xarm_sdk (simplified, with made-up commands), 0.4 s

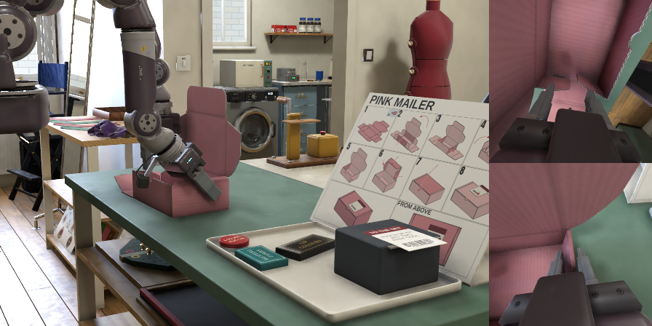R 466 -182 44, 67 1 -74, 14 -98 11, 27. L 421 22 78, 1 -2 -100, -99 -12 -1, 61. Base. Camera -55 -1428 357, 43 88 -18, 90 -44 0
right.set_servo_cartesian([466.3, -182.5, 43.8, 171.9, -41.4, 13.3])
right.set_gripper_position(244)
left.set_servo_cartesian([421.1, 21.5, 78.0, -179.3, -1.0, -83.0])
left.set_gripper_position(549)
base.move(0.0, 0.0, 0.0)

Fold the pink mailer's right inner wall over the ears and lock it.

right.set_servo_cartesian([469.8, -187.9, 35.9, 165.9, -42.6, 17.1])
right.set_gripper_position(89)
left.set_servo_cartesian([419.2, 22.9, 72.7, -179.9, -0.6, -83.1])
left.set_gripper_position(554)
base.move(0.2, 0.0, 0.0)
